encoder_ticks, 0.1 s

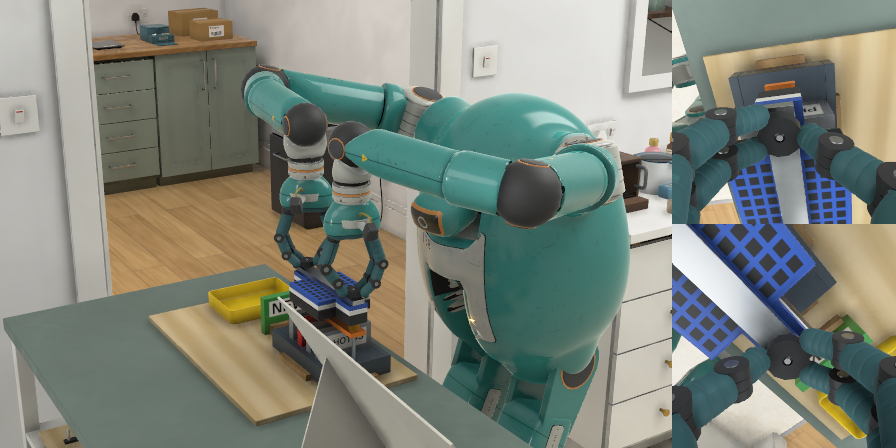R joints 106 44 -76 103 103 -89 121, 410 -35 174, -1 0 -100, 76 -65 0, 17, tips 0 -17 145, 12 18 146, -12 16 146. L joints 97 56 -69 109 101 -94 -117, 416 120 174, -1 0 -100, 98 -20 -1, 17, tips 0 17 145, 12 -17 146, -12 -17 146. Torso joints 478. Base. Camera 1219 1401 797, -49 -81 -32, -86 52 0
3254,2551,1184,3216,3224,1040,3426,17,0,-17,145,12,18,146,-12,16,146,3155,2689,1268,3287,3195,982,712,17,0,17,145,12,-17,146,-12,-17,146,478,0,0,2048

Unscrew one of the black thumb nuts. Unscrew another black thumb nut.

3231,2546,1213,3213,3207,1016,3104,2,0,6,134,12,1,140,-12,1,140,3161,2693,1258,3287,3200,991,1033,2,0,-5,135,12,0,140,-12,0,140,479,0,0,2048
